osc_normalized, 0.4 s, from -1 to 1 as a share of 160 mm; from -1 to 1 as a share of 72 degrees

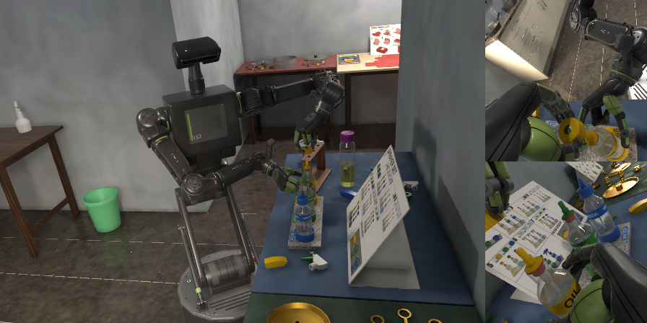R 381 295 910, 42 84 -34, 90 -45 1, 74, tips 15 2 125, 24 91 125, 6 91 125, -10 40 66, -22 40 60. L 383 303 1051, 0 -1 -100, -5 100 -1, 28, tips 16 -25 124, 24 -68 125, 7 -69 125, -10 -43 56, -22 -42 51. Base. Camera 1625 -309 1642, -88 25 -41, 33 94 -11

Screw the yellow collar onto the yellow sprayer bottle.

[0.000, 0.000, 0.000, 0.000, 0.000, 0.000, -0.41, 0.000, 0.026, 0.000, 0.000, -0.038, 0.000, 0.000, -0.036, 0.000, 0.000, 0.000, 0.000, 0.000, 0.000, 0.000, 0.001, 0.003, -0.026, 0.000, 0.000, 0.000, 0.73, 0.000, -0.024, -0.012, -0.005, 0.012, -0.007, -0.003, 0.013, -0.007, 0.000, 0.000, 0.000, 0.000, 0.000, 0.000, 0.000, 0.000, 0.000]
